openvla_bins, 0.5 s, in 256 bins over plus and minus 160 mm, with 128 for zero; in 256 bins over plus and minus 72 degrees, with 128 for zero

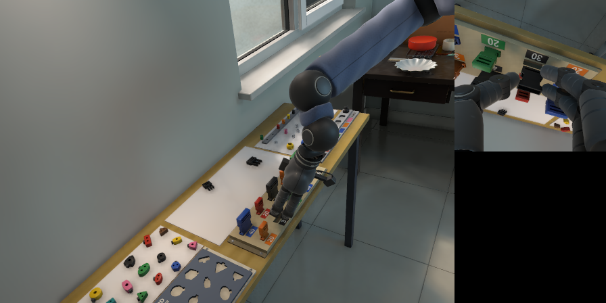R 150 140 906, -19 67 72, -35 64 -69, 30, tips 0 -27 177, 15 24 177, -15 28 179. Base. Camera 691, -16 -84 -53

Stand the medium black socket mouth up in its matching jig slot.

129 133 130 128 128 128 26 128 128 128 128 128 128 128 128 128 128 128 128
